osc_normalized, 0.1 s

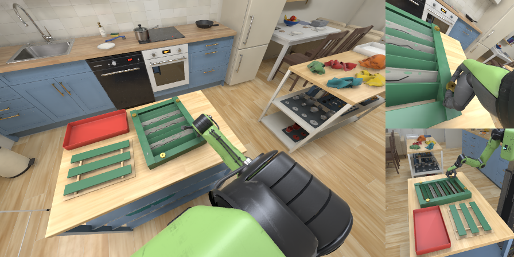R 454 -327 52, 0 0 -100, 75 -66 0, 10, tips 17 29 106, 18 64 108, 6 44 66, -10 41 59. Base. Head -35 52. Camera 112 -44 650, 51 -35 -79, -57 -82 0

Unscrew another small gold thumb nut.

[0.000, 0.000, 0.000, 0.000, 0.000, 0.000, 1.00, 0.000, 0.000, 0.000, -0.002, 0.018, 0.007, 0.000, 0.000, 0.007, 0.000, 0.000, 0.007, 0.000, 0.000, 0.000, 0.000, 0.000]
